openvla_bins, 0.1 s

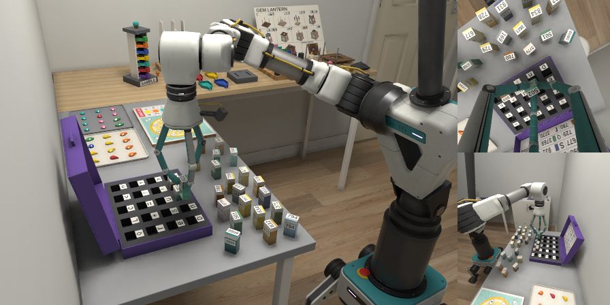R -100 64 865, -3 87 49, -59 39 -71, 19, tips 0 -17 199, 13 8 198, -14 8 199. Base. Camera 594, 3 -87 -49

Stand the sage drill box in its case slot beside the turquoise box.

128 133 131 128 128 128 7 128 128 128 128 128 128 128 128 128 128 128 128
